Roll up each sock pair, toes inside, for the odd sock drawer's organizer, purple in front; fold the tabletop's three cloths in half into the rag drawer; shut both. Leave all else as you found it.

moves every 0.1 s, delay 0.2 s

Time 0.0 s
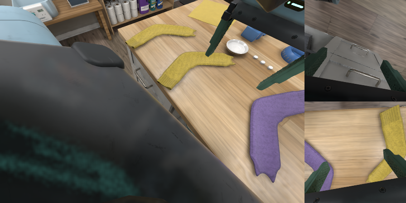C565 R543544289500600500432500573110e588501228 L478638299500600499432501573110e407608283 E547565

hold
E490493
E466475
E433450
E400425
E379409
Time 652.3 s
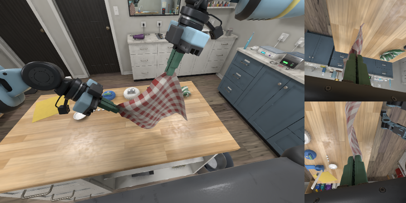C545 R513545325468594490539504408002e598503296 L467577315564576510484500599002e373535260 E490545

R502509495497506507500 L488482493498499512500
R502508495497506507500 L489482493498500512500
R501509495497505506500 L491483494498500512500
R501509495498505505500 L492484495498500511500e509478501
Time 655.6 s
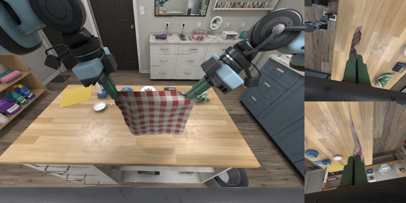C545 R530561312442582498500498400002e625516270 L471561312521598498500502600002e389512281 E500545

R501516503496500500500 L500516504496500500500e502505505
R501514509496500500500 L500513509496500500500
R500513513496500499500 L500512513495500500500
R500514514495500499500 L500513515495500500500
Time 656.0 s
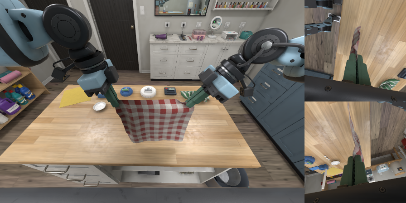C545 R530567311442581494500493400002e625518271 L471567312521598493500507600002e389514282 E500545

R500512516496501500500 L500511516496500500500
R500510517497501500500 L500510516497500500500
R501510517497500500500 L500510517497500500500
R501510518496500500500 L500509519497500500500
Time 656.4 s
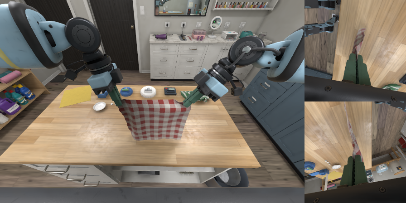C545 R530573319443581488500486401002e621521278 L471573319521597486500515599002e393519287 E500545

R500510519496500500500 L500509519497500500500e511506509
R500510519497500500500 L500509519497500500500e511505508
R500510518497500500500 L500510519497500500500e513505509
R500509518498500500500 L500509519497500500500
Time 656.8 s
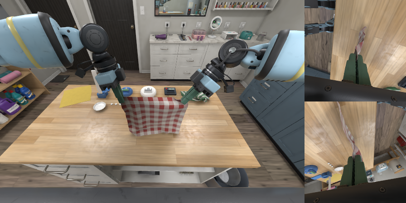C545 R530577327443580484500480402002e616525283 L471577327521596481500519598002e398522291 E500545

R500512518498500499500 L500511518497500500500
R500512519498501500500 L500512518
R500514518 L500514518
R500516517500500500500 L500515518
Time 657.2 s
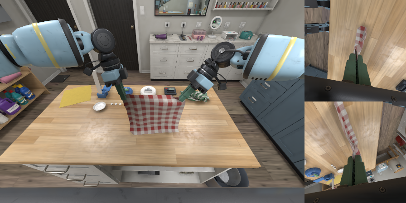C545 R530582335443580481500477403002e611528288 L471581335521595477500524597002e403526295 E500545

R501516517 L500516518500500500500
R501517517 L500517518
R500517518 L500517517
R500516517 L500516517
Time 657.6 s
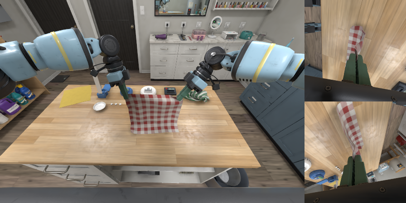C545 R530588342442579480500476403002e606533293 L471588343521595476500524597002e409531298 E500545

R500516517 L499516518
R500517517 L500516518e517508506
R500517517 L500516517
R501516517 L500516517
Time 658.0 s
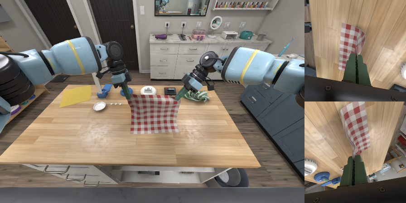C545 R530594349442579480500476403002e601537296 L471595349521595476500524597002e413535301 E500545

R501516516 L500516516
R500514514 L500514516
R500511511 L500511512
R500507507 L500507507
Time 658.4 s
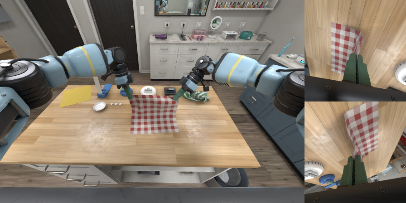C545 R531603357442579480500476403002e592544300 L471602357521595476500524597002e423541304 E500545

R500503503 L500502503
hold
L500500500
hold
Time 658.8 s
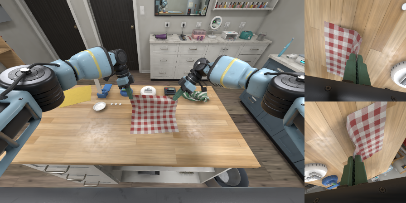C545 R530605360442579481500476403002e590546301 L471605360521595477500524597002e426542304 E500545

L500501500499500500500
hold
hold
R500500499502500499500 L500500498502500500500
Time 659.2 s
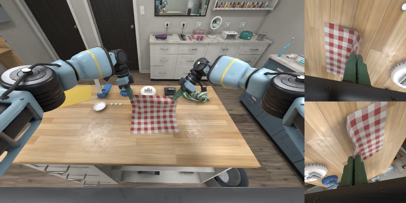C545 R530605360442579481500476403002e590546301 L471605360521595476500524597002e427543304 E500545

R501502497504500499500 L500501496505500500500
R501503494508500500500 L499503493510500500500
R501504491513500500500 L499504490514499500500
R502504489516500500500 L500504487516499500500e462484488
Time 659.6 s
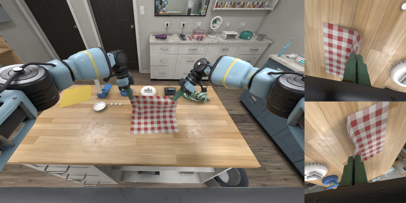C545 R531606359443581486500483401002e594544299 L471606359520597484500516599002e419541303 E500545

R502504488516499500500e528488485 L501504486517500500500e468484487
R502506488515499500500 L501506485516500500500e473488488
R502506488515500500500 L500506486515500499500e477490489
R502509486514500500500 L500509485513501500500
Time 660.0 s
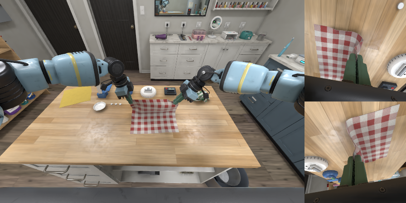C545 R531608354443582505500507400002e606540293 L471608353520598509500491600002e405535298 E500545

R502507487514500500500 L501508485513501500500
R502507487513500500500 L501507485512500500500
R502508486512500499500 L500508486512500500500
R502509487512500499500e507490493 L500508486511500500500
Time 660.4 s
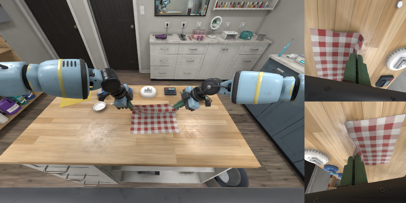C545 R532611348442579522500527404002e614537288 L471611346521594527500473596002e398532294 E500545

R502509488511500500500e506494494 L500509487510500500500
R501510488509500500500e506501495 L500510488509500500500
R501509489508499500500e510513493 L500509489508500500500
R501510489507499500500e516526489 L500509490508500500500
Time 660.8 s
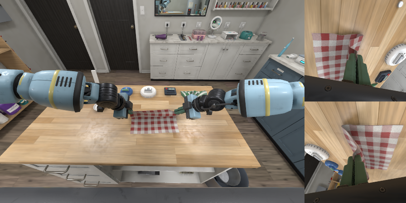C545 R532615343443575534500541409002e616534286 L472615341521589539500460591002e395533293 E500545

R502511490507500500500e518533486 L500510490507500500500
R502510491507501500500e516535485 L500510490507500500500
R501509492507501500500e514534484 L500509490507499500500
R501510492506500499500e510530486 L500509491506499500500
